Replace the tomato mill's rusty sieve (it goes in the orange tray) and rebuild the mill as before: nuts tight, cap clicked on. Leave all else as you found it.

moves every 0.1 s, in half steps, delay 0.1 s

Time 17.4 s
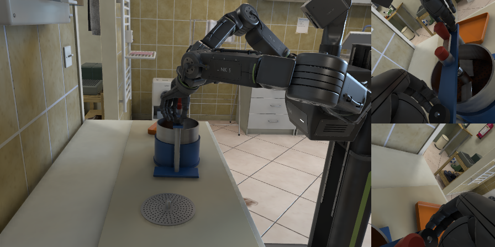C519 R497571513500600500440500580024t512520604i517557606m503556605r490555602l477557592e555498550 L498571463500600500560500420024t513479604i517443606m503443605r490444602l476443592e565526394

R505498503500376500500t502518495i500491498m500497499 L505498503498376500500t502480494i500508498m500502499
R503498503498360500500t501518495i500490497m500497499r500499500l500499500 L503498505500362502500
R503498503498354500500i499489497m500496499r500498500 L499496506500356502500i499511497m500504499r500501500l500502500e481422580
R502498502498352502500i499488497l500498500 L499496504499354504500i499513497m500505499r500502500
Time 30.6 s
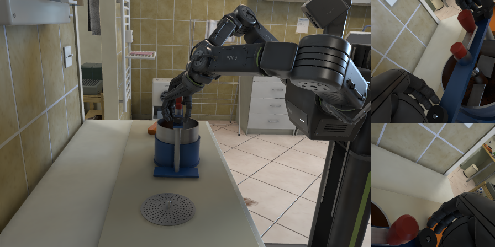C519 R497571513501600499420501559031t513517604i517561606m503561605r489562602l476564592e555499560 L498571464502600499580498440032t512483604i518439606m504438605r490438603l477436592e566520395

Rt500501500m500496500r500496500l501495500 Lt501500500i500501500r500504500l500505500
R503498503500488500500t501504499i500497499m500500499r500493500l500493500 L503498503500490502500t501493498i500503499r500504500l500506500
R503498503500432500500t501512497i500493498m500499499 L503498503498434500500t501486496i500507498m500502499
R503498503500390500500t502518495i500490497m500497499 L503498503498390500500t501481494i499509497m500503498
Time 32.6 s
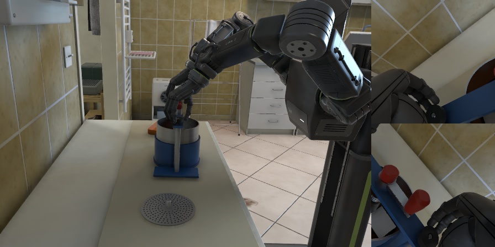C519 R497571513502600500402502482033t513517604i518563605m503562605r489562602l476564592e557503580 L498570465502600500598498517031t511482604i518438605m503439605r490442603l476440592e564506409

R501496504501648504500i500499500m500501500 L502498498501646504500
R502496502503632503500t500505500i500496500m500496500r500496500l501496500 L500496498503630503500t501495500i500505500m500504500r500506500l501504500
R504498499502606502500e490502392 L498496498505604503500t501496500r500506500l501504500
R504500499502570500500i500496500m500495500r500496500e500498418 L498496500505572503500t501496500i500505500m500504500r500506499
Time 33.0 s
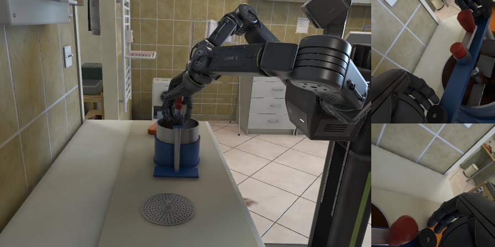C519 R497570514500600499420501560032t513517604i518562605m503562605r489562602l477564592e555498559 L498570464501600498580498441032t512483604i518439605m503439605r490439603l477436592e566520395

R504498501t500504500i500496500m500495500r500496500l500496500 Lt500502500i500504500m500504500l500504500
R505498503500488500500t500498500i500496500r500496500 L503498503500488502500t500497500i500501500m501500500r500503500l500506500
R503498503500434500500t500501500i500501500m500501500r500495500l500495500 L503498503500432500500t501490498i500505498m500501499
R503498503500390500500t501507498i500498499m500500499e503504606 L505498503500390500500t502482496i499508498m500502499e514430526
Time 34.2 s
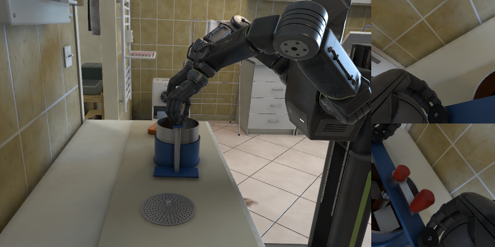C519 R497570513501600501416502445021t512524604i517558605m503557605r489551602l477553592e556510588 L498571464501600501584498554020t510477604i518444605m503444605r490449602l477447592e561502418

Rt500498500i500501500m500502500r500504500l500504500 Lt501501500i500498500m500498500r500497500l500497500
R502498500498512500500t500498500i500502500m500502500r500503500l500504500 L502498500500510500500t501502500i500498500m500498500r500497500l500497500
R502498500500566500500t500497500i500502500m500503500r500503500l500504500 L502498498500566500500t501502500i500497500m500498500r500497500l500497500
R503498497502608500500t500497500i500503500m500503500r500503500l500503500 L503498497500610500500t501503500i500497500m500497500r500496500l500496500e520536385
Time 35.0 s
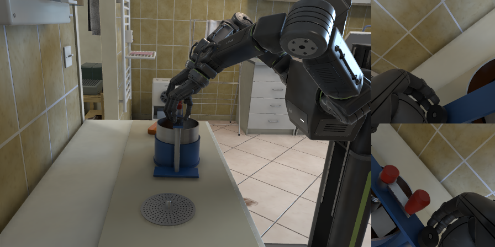C519 R497570513502600500402502481032t513518604i517563605m503562605r489561602l477563592e557504581 L498570464502600500598498518031t511482604i518438605m503438605r489441602l477440592e564505410

R500496502503648503500 L500496498503646503500r500498500
R504496501503622503500 L500496498503622505500
R504496499503578503500e491498422 L500496498503576505500t501501501
L500498500503536503500
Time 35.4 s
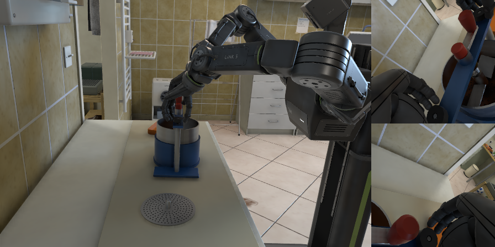C519 R497570513501600499419501558033t513517604i517563605m503562605r489563602l477565592e555499560 L498570464501600499581498442033t512483604i518438605m504438605r489437602l477435592e567518396

hold
hold
hold
hold
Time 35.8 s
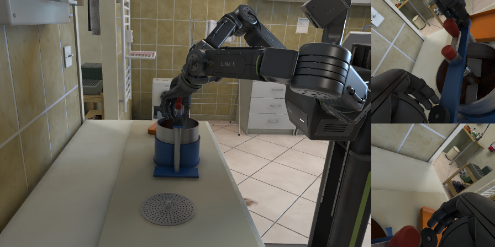C519 R497570513500600500429500571033t513517604i517563605m503562605r489563602l477565592e554499556 L498570464500600500571500429034t512484605i518438605m504438605r489437602l477435592e566522394

hold
hold
L503498503
L503500505
hold
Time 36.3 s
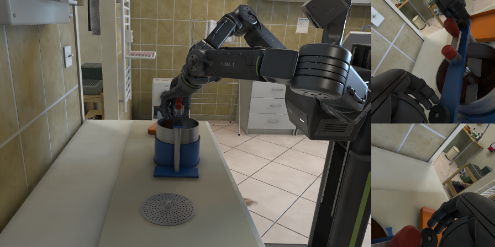C519 R497570513500600500429500571033t513517604i517563605m503562605r489563602l477565592e554499555 L498570464500600500571500430034t512484605i518438605m504438605r489437602l477435592e566522394

hold
hold
hold
R502500502500520500500t500505500i500495500m500495500r500495500l500497499e504496472 L502498502500520500500t500493500i500506500m500504501r500506500l500503500
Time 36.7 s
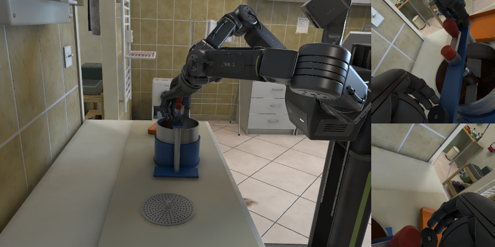C519 R497570513500600500429500571033t513517604i517563605m503562605r489563602l477565592e554499555 L498571464500600500571500430034t512484605i518438605m504438605r489437602l477435592e566522394

R502498502500536500500e505496456 L502498502500536500500l500508500
R502498502500532500500i500495500m500495500r500495500l500496500 L502498500500532500500i500506500m500505500r500506500l500503500
R500498502500510500500t500503500i500495500m500496500r500496500l500495500 L502498500500510500500t500497499i500501499m500501499r500505500l500504499
R501500504500458500500t500499500i500499500m501500500r500496500l500494500 L502500502500458500500t500492498i500503499m500501499r500504500l500505499e508470508
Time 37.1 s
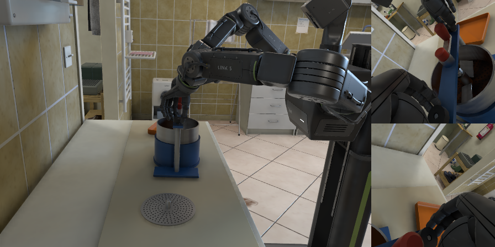C519 R497570513500600500440500580024t513521604i517558606m503557605r489558602l477561592e555498551 L498570464500600500560500420025t513480605i518444606m504442605r489443602l477440592e565524394

R501498504500410500500t501506499i500496499m500499499r500495500l500494500 L503498503500410500500t501485496i499507498m500502499
R505498503498376500500t501514497i500493498m500498499e508504617 L505498505500376500500t502480494i499510498m500504499l500503500e510426535
R505498503498360500500t501519494i500491497m500495498 L503496505500362502500i499510497
R503498503498354500500 L499496504498356502500i500513497m500505499r500502500l500502500
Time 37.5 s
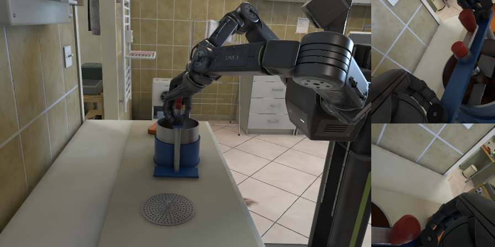C519 R497570513501600500410501543022t513523604i518557605m503557605r489552602l477554592e556497560 L498571463502600500590498457021t511476604i518443605m504443605r490447602l477445591e567517396

R503498503498354502500t500518494i499489497m500494498r500498500l500498500 L499496504499354504500i500513496
R503498503498354502500t501517495i499488497 L499496504499352504500e459438622
R500498502498358502500t500512497i500491498m501495499r500499500l500499500 L501498504497358503500t504487497i499510498m500504499e469426648
R500498502497380503500t500504499i500497499m501498500r500501500l500501500 L500496502497380503500t501495499i499503500m500501500e483430647
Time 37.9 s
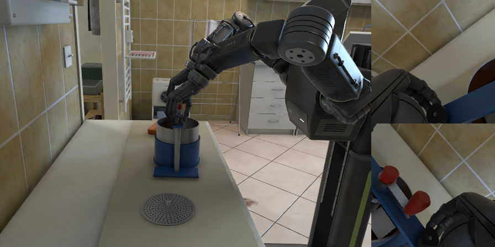C519 R497570513502600501407502462020t513524604i517558605m503556605r489551602l477552592e557505582 L498571464502600501593498537020t511477604i518444605m503444605r490448602l477447591e563506410

R499498504497410503500t501499500i500501500m501500500r500502500l500502500 L502496502497408503500t501500500i500499500m500499500r500499500l500499500e490450621
R500498502497448503500t501499500m500501500r500503500l500503500 L502496502498446502500t500501500i500499500m500498500r500497500l500498500
R502498500498484502500t500498500i500502500m500502500r500503500l500503500 L502498500498482502500t501502500i500498500m500498500l500497500
R503498497500540500500t499498500i500502500m500503500r500503500l500503500 L503498497500538500500t501502500i500498500m500498500r500496500l500496500
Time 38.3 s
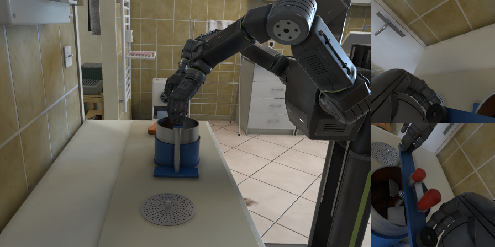C519 R497570514500600500436500423024t514522604i518560605m503557605r489553602l477555592e555517592 L498570464500600500565500576025t510478604i518441606m503441605r490447602l477446591e561497429

R503498497500590500500t499496500i500503500m500504500r500504500l500504500 L503498497500590500500t501505500i500496500m500496500r500494500l500493500e517522412
R503498497500624500500r500504500l500504500 L504498499500626500500t501505500r500491500l500492500e516562361
R502496498500640502500t500497500i500501500m500502500r500508500l500508500e504426409 L503500497500640500500e516594343
R498496498500646502500t500498500r500506500 L503498495502644502500t501502500m501500500l500496500
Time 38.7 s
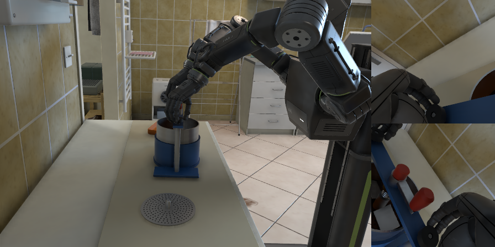C519 R497571514502600500408502462031t513518604i518563605m503561605r489558602l477559592e557508586 L498570465501600500593499537033t511483604i518438606m503437605r489439602l477438591e563500419

R498498500501648504500m500501500e485460376 L501498496502644502500m500501500r500499500
R498496502501648504500e486468364 L500498498503646503500
R502496502503642503500t500503500i500497500m500497500r500496500l500497500e488482361 L500496498503642503500t501497500i500505499m500503500r500503500l500504500
R504496501502620502500t500505500i500495500m500495500r500495500l500495500e495488374 L500496498503618505500t500495500i500507499m500505500r500506500l500506500
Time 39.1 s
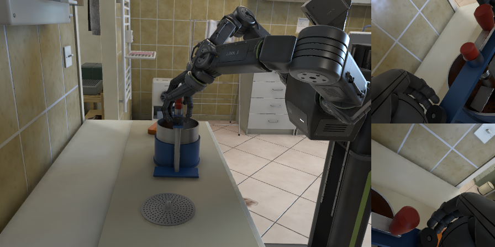C519 R497570513501600499410502543033t513517604i518562605m503562605r489563602l476565592e555500568 L498571464502600499590497457034t512484604i518437606m503438605r489437602l477435591e566515398

R504498499502590502500i500495500m500495500r500494500l500495500 L498496500505590503500m500505500l500506500
R502498500502552502500t500503500i500495500m500495500r500495500l500495500e501498438 L500496502505552503500t500496500i500504500m500505500r500506500l500505500
R503498503502516502500t500503500i500496500 L503498503502516502500i499500500m500501500r500505500l500505500
R503496503500460500500i500497499m500499499r500495500l501494500 L503498503500460500500t501490498i499504499m500501499
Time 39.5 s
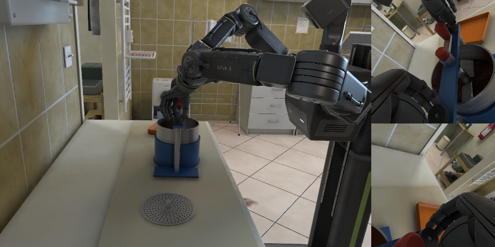C519 R497570513500600500440500580023t513521604i518557606m503556605r489556602l476559592e555499552 L498570464500600500560500420024t513480605i518444605m503444605r489444603l476443592e565524394

R503498503500410500500t501510498i500495499m500499499 L503498503498410500500t501483495i499507498m500502498
R503498503500376500500t502517495i499491497m500497498 L503498505500376500500t502482494i500508497m500503498e510422537
R503498503498362500500t502518494i499490497m500496499l500499500 L501496506500362502500t502482495i500511497m500505499r500502500l501501500
R502498502498356500500t501519494i499489497m500495499r500498500l500498500 L499496504500356502500t504484495m500506499l500502500
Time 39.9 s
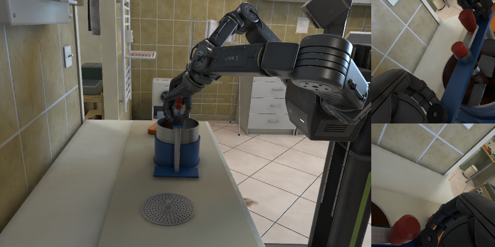C519 R497570513501600500410501543021t513523604i518557605m503556604r489552602l477553592e556497560 L498571464502600499590498457021t511476604i518443605m503443604r489446602l476445592e567518396

R503498503498354502500i500488497 L498496502499354504500r500502500e467430600
R502498502498352502500 L500496502499352504500l500501500e461434619
R503498503498358502500 L500498502497358503500e469428644
R501498504497380503500m501494498 L503496503497380503500e481434646
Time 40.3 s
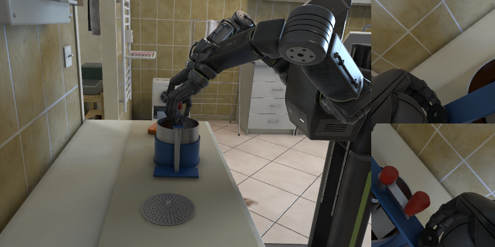C519 R497570513502600501407502462020t512524604i518557606m503556605r489550602l477552592e557504582 L498571464501600501593498537020t511477604i518444605m503444605r490449602l477447592e563506410

R500496502495410503500 L502496502497408503500e493446626
R500494502497446503500 L502492502498444502500
R500490500 L502490502
hold
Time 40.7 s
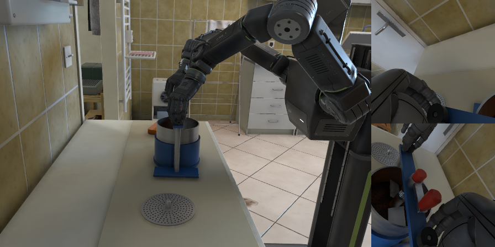C519 R497570513500600500436500423020t513524604i518557606m503555605r489550602l477552592e555516592 L498570464500600500564500577020t511476604i518443605m503444605r490449602l477447592e561497429

L502490502
Rt501516495m500496499
Rt501515496i499489497
Rt500513496i499490497m500497499
Rt500512497i499492498
R502496502t500506499i500496499m500499500 L502494502t502492498i499506499m500503499
R502498502500502500500t500501500i501500500m501500500 L502498502500502500500t499500500i500501500m500500501
R504502501500528500500t500499500i500501500m500501500r500501500l500501500 L502500502500528500500t500501500i500499500m500499500r500499500l500499500
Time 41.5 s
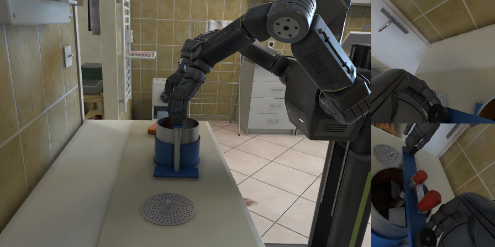C519 R497570513500600500438500422021t513522605i518557606m503555605r489550602l477552592e555517592 L498570464500600500562500578021t512477604i518443605m503444605r490449602l477447592e561496431

R504502499500572500500i500502500m500502500r500502500l500502500 L502500502500572500500t500501500i500499500m500498500r500498500l500498500
R504502499500612500500t500498500i499502500m500502500r500503500l500503500 L504502501500612500500t501502500i500498500m500498499r500497500l500497500e514546378
R503500497500634500500t500497500i500502500m500503500r500504500l500504500e507426419 L504500499500634500500t500503500i500498500m500498500r500496500l500496500e513584346
R502498498500642502500t500495500i500505500m500506500r500510500l500510500 L503500497500642500500t501505500i500495499m501496499r500491500l500491500
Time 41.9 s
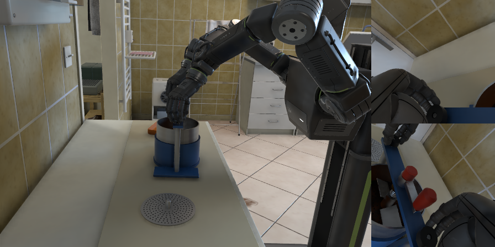C519 R497570514501600500416501445025t513521605i518559606m503557606r489552602l477554592e557510588 L498570465501600500584499555026t511479604i518441606m502440606r489447602l477445592e563498422

R498498500500646502500i499504499m500505499r500510500l500510500 L501498496502644502500r500491500l500491500
R498498502501646504500i499502500e490458365 L502498498502644502500i500499500
R503498503502646502500i499500500m500501500 L502496498503644503500m500499500
R504498501502632502500t499507500i500495500m500496500r500494500l500496500e492482362 L500496498503630503500t501495500i500504500m500505500r500506500l500505500
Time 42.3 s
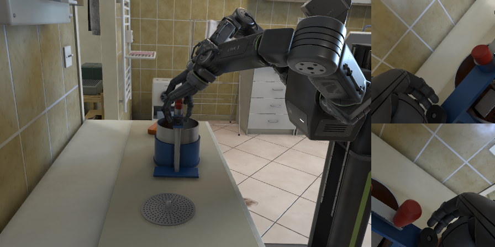C519 R497570513501600499403502523034t513516605i518564605m503563605r489562602l477564592e556501571 L498571464502600499597498476034t512483604i518436605m503437605r489438603l477436592e566513400

R504498499502606502500t500506500i500494500r500494500e497490384 L498496498505604503500i500505500m500505500r500506500
R504498499502572502500t500506500i500493500m500495500r500494500l500496500 L498498502504570501500i500505500m500505500r500506500l500505500
Rt501500500i500495500m500495500l500496500 Lt500500501i500504500m500505500r500503500l500504500
R503498503502488500500t501501499i500498499m500498500r500498500l500496500 L503498503500488500500t499499500i499500500m500499500r500503500l500504500
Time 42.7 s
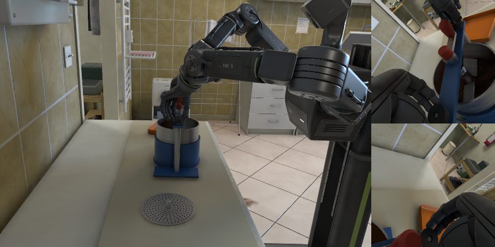C519 R497570513500600499437500577025t512520605i517558606m503559605r489557602l477560592e555498552 L498570464500600500564499423026t514480604i518442605m503441605r489443603l477441592e565523394

R503500503500434500500t501508498i500495499r500497500l500495500 L503498503500434500500t500493498i500502499m500500499
R503498503500390500500t501516496i500492498m500499499 L503498503500390500500t500489497i500504499m500500499e516426527
R505498503500366500500t502521494i500490497m500497498e508514629 L503496505500368502500t501488497i500505499
R503498503500356500500t501520494 L501496504498358502500t501489497i499506498m500502499e484432565
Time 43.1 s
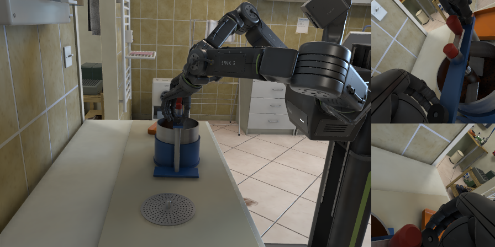C519 R497570513500600500420500560022t513522604i518556606m503557605r489554602l477555592e556497557 L498571463501600500580499441023t513478604i518443605m503442604r489446603l477444592e567519395

R503498503498354500500i499488497m500496499r500498500l500498500 L499496504498354502500t502489497i499508498m500504499
R501498504498354502500 L498496502499352504500t502488497i500509498m500505499e459444603
R501498504498354502500l500499500 L500496502497354505500t503487497i500510498e464430633
R501498504497368503500 L502496500497368503500t503485496i500511498m501506499r500502500l500502500e477426646
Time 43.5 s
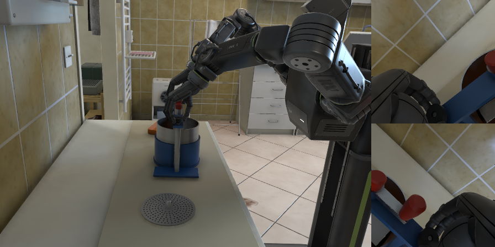C519 R497570513502600500402502482021t513523604i518557606m503556604r489552602l477553592e557503580 L498571464502600501598498518021t512476603i518443605m503442604r489446602l477444592e563508407

R499498504497394503500 L502496500497394503500t503484495i499511497m501507498r500503500e490434638
R498496502497428503500 L502494500497426503500i499512497m500508498l500502500e500452609
R500492500498460502500 L502490500m500508498e503468571
R500490500 Le505482540
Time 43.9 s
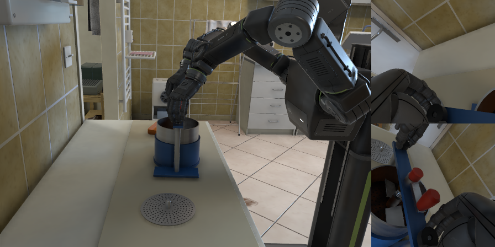C519 R497570513501600500432501427020t514524604i518557606m503556605r489551602l477553592e555515591 L498570464500600500568500573020t513476604i518443605m503443605r489448603l476446592e561497428

L504490499500494500500
Rt499518494i499487496
hold
Rt498517494i500488496m500498499
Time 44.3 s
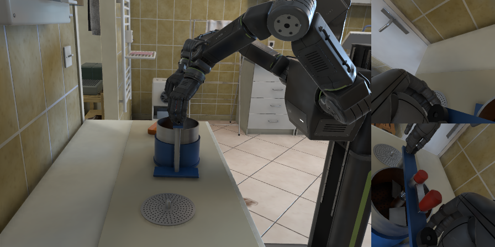C519 R497570513500600500438500422020t514523604i518557606m503556605r489551602l477553592e555517592 L498570464500600500562500578020t514476604i518444606m503443606r490449602l476447592e562495433

Rt498516495
Rt498512497i500491498 Lt501487496i499509497m500505498
R502496502t500504499i499497499m500499500 L504496501500502500500t500496499i500503499m500502499
R502500502498510500500t501500500i499501500m500501500r500501500 L504500501500512500500t500501500i500499500m500499500r500499500l500499500
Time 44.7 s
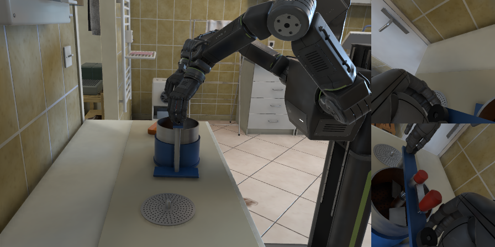C519 R497570513500600500438500422021t513523604i519557606m503556604r489551602l477553592e555517592 L498570464500600500562500579020t514476604i518444606m503443606r490449602l476447592e562495433

R502500500500550500500t501499500i499502500m500502500r500502500l500502500 L502500502500550500500t500501500i500499500m500499500r500498500l500498500
R502500500500594500500t500498500i499502500m500502500r500503500l500503500 L502502502500592500500t500502500i500498500m500498500r500497500l500497500e513528403
R503500497500624500500t500498500i499502500m500503500r500503500l500503500 L504502499502624500500t500503500i500498500m500498500r500497500l500497500e510570350
R502498498500638502500t500494500i500505500m500505501r500507500l500507500e500432410 L505502497502638500500t500506500i500495500m500495500r500493500l500493500e513594337
